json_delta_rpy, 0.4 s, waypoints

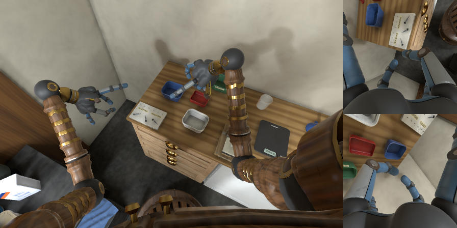R 662 -240 270, 49 33 -81, 67 45 59, 15, tips 0 -17 163, 146 0 157, 0 17 163, -146 0 157. L 646 181 195, 16 -60 -78, -97 -25 0, 24, tips 0 22 179, 145 0 158, 0 -22 179, -145 0 158. Base. Head -13 58. Camera 103 -15 911, 51 -11 -85, -22 -98 0

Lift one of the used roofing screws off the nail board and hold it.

{"right": {"position": {"x": 0.9, "y": 3.9, "z": 0.0}, "rotation": {"roll": 2.2, "pitch": -1.3, "yaw": 4.0}, "thumb": {"thumb_x": 0.0, "thumb_y": 0.0, "thumb_z": 0.1}, "index": {"index_x": -0.2, "index_y": 0.0, "index_z": 0.1}, "middle": {"middle_x": 0.0, "middle_y": 0.5, "middle_z": 0.5}, "ring": {"ring_x": 0.2, "ring_y": 0.0, "ring_z": 0.1}}, "left": {"position": {"x": 2.7, "y": -10.9, "z": -15.0}, "rotation": {"roll": -1.6, "pitch": -0.1, "yaw": -2.5}, "thumb": {"thumb_x": 0.0, "thumb_y": 0.1, "thumb_z": 0.0}, "index": {"index_x": 0.1, "index_y": 0.0, "index_z": -0.1}, "middle": {"middle_x": 0.0, "middle_y": -0.3, "middle_z": 0.1}, "ring": {"ring_x": -0.1, "ring_y": 0.0, "ring_z": -0.1}}, "base": {"forward": 0.4, "left": -0.1, "turn_left": 0.0}, "head": {"pan": -0.1, "tilt": 0.1}}
